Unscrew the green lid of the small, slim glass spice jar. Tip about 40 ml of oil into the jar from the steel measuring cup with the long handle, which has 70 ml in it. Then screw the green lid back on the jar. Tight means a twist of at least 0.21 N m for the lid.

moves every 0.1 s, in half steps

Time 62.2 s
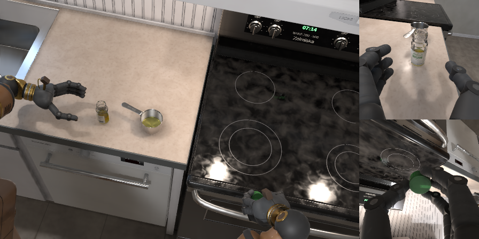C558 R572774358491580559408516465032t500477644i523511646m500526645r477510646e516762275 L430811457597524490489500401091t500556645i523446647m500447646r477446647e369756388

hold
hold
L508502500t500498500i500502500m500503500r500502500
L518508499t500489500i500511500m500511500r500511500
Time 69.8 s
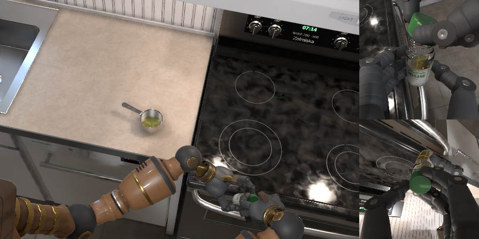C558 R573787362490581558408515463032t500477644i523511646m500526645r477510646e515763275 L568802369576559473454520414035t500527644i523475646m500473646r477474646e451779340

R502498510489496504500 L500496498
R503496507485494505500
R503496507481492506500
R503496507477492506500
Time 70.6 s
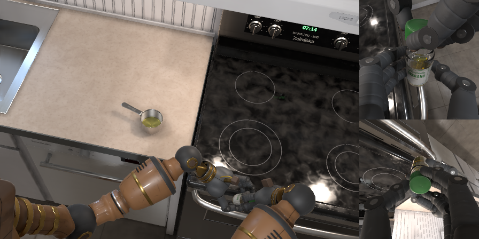C558 R573787363478591535412496453032t500477644i523511646m500526645r477510646e525742283 L568802369576559473454520414035t500527644i523475646m500473646r477474646e451779340

R498504500498500500500
R498502500
R498500498
hold
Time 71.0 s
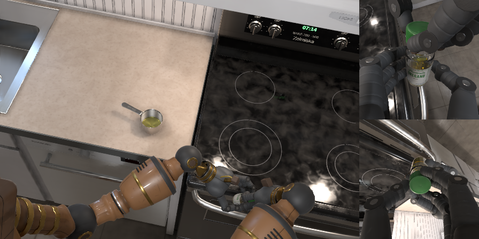C558 R573788363478591534412496453032t500477644i523511646m500526645r477510646e525742284 L568802369576559473454521414035t500527644i523475646m500473646r477474646e451779340

hold
R499500496
hold
Lt500471488i500517495m500518494r500519493
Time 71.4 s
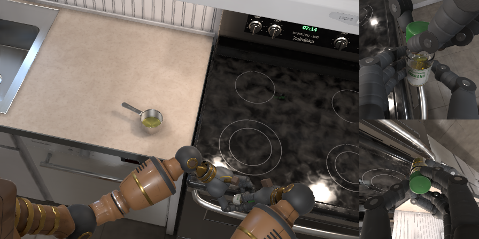C558 R573788363478591534412496453032t500477644i523511646m500526645r477510646e525743284 L568802369576559473454521414035t500527644i523475646m500473646r477474646e451779340

hold
hold
R498498498
hold
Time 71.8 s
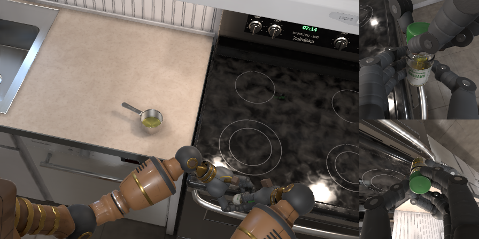C558 R573788363478591534412496453032t500476644i523511646m500526645r477510646e525743284 L568802368576559473453521414035t500527644i523475646m500474646r477474646e451779340

L498498500
R500498498 L498498500498500502500
hold
R500498498 L500498500
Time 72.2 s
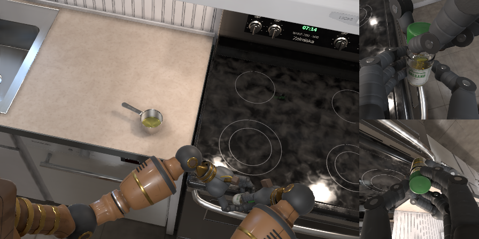C558 R573788363478591534412496453032t500476644i523511646m500526645r477510646e525743284 L568802368576559473453520414035t500527644i523476646m500474646r477474646e451779340

hold
hold
hold
hold
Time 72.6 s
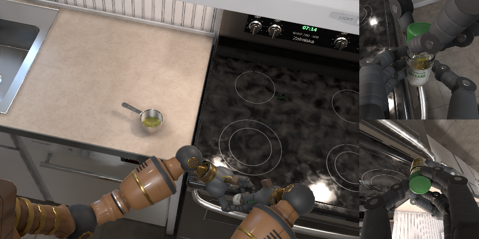C558 R573788363478591534412496453032t500476644i523511646m500526645r477510646e525743284 L568802368576559473453520414035t500527644i523476646m500474646r477474646e451779340

R498500498
R498502500
R498504500498504502500t500527489i500486494r500490496 Li500515496m500517495r500519494
R496506503497514505500
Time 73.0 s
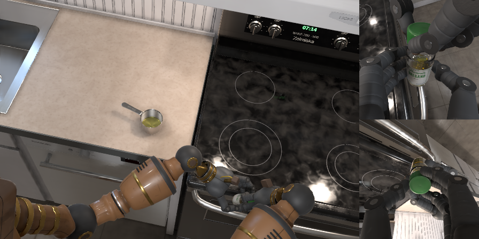C558 R573789363477591534411494456032t500476644i523511646m500526645r477510646e525742284 L568802368576559473453520414035t500527644i523476646m500474646r477474646e451779340

R496506501490538514500
R496504501484564523500
R498504498481582530500
R498504498478590533500
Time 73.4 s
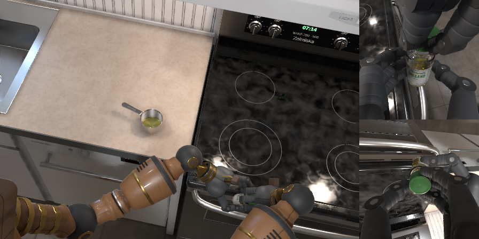C558 R573789363478591534403474505032t500476644i523510646m500526645r477510646e524743284 L568802369576559473453520414035t500527644i523476647m500474646r477474646e451779341

R496504499476592535500
R494502499476594535500
R496502499478594535500 L500494498
R500504498478594535500 L502496498
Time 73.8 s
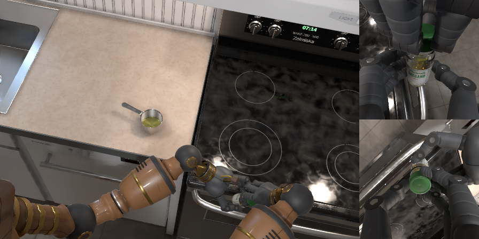C558 R573789363478591534439459568032t500476644i523510646m500526645r477510646e524743284 L568802369576559472453520414035t500527644i523475647m500474646r477474646e451779341

R500504498476594535500
R498504498476594535500
R496502499476594535500
R494502499478594535500 L498496500
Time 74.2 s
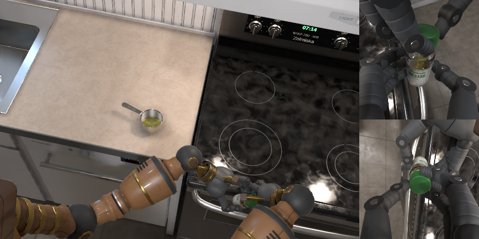C558 R573789362477591534509467594032t500476644i523510646m500526645r477510646e524743283 L568802368576559472453520414035t500527644i523475647m500474646r477474646e451779340

R494502501478594535500
R494502501476594535500
R496502503476594535500
R496502503476592535500
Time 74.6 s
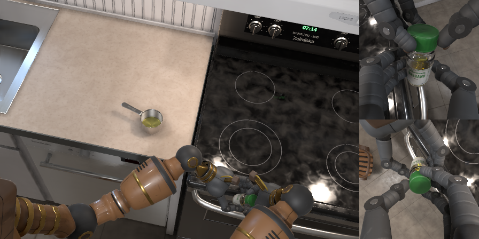C558 R573789363477591534574493567032t500476644i523510646m500526645r477510646e524744283 L568802369576559472453520414035t500527644i523475647m500474646r477474646e451779341

R496502501478592535500
R496502501478594535500
R496502501476594535500
R496502501476594535500
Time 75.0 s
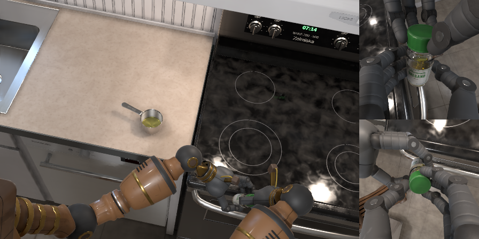C558 R572789363477591534597523503032t500476644i523510646m500526645r477510646e524744284 L568802369576559472453520414035t500527644i523476647m500474646r477474646e451779341

R498502502476594535500
R498502502476594535500
R498502500476592533500
R496502501478588533500
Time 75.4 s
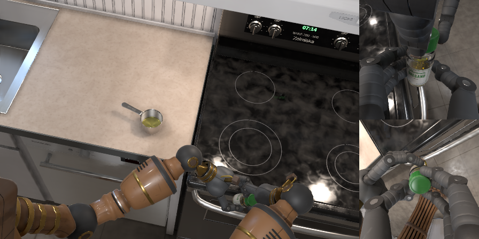C558 R573789363477591534567540437032t500476644i523510646m500526645r477510646e524743284 L568802369576559472453520414035t500527644i523476647m500474646r477474646e451779341

R496502501481574528500 L498496498
R496502499486560521500
R498502500487552519500t500527488i500488495m500480493r500489496 L500496500
R498504502489544516500 L500498502
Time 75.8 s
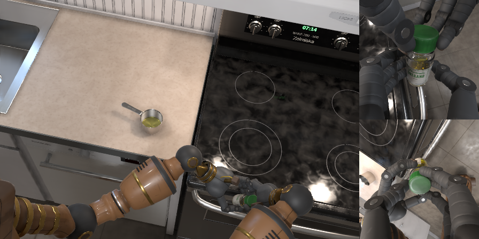C558 R573789363478591534528540412032t500476644i523510646m500526645r477510646e524743284 L568802368575559472452520414035t500527644i523475647m500474646r477474646e451779341

R498504502492532512500
R496504501493522507500
R496502499497512505500 L498496500
Lt500472489i500518494m500519494r500521493
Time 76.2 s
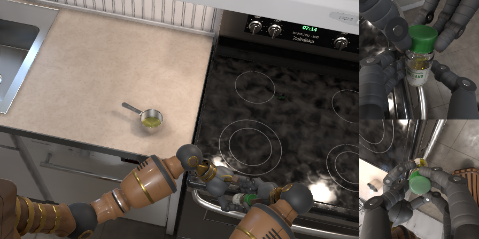C558 R572789364478591534516538409032t500476644i523509645m500526645r477510646e524743284 L568802368575559471452519415035t500526643i523474647m500473647r477473647e451779341

R497502496 L500496500
Ri500490496r500488495
hold
hold
